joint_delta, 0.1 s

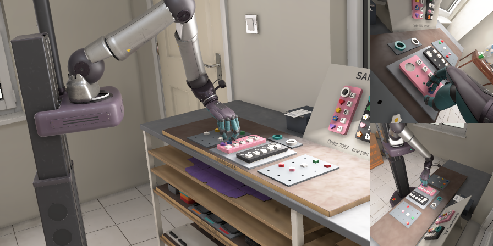R joints 12 64 40 107 79 -67 -33, 514 53 62, 0 -1 -100, 58 -81 1, 20, tips 15 29 124, 24 65 125, 6 62 122, -10 40 66, -21 40 59. Torso joints 832. Base. Camera 145 -1604 639, 12 95 -29, 98 -16 -10

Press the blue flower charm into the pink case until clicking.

R498509498498497506504503t500500500i500500500m501506505r500500500l499500500 B500500500
